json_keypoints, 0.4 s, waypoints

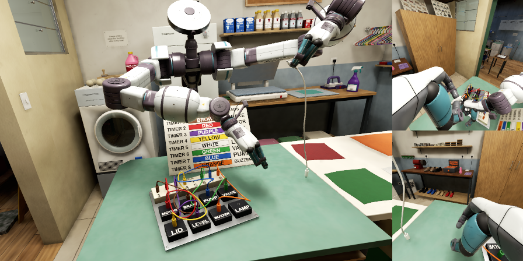R 760 171 130, -1 50 -87, 100 0 -1, 17, tips 21 32 153, 23 84 155, 9 54 93. L 743 273 462, -27 -48 -83, -86 50 -1, 0, tips 24 -43 133, 27 -70 135, 9 -56 79. Base. Camera 1442 -127 536, -93 8 -35, 11 99 -7
{"right": {"points": [760.5, 111.4, 233.8, 741.0, 171.3, 130.0, 778.2, 171.2, 129.6], "thumb": [21.1, 31.6, 152.9], "index": [22.8, 84.3, 154.7], "middle": [8.5, 54.2, 93.2]}, "left": {"points": [775.6, 330.4, 562.3, 734.2, 277.7, 462.3, 751.5, 267.6, 462.5], "thumb": [24.1, -43.3, 133.2], "index": [27.4, -69.7, 135.3], "middle": [8.5, -56.1, 79.0]}, "base": [0.0, 0.0, 0.000]}

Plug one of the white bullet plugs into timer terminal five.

{"right": {"points": [760.5, 112.8, 185.5, 741.8, 173.3, 81.9, 779.0, 173.0, 81.7], "thumb": [20.9, 31.4, 152.9], "index": [22.3, 84.2, 154.7]}, "left": {"points": [776.3, 328.5, 540.6, 734.4, 275.9, 440.7, 751.9, 265.7, 440.8], "thumb": [25.3, -49.2, 130.7], "index": [28.6, -63.7, 132.3], "middle": [8.5, -55.5, 78.9]}, "base": [0.2, -0.3, 0.000]}
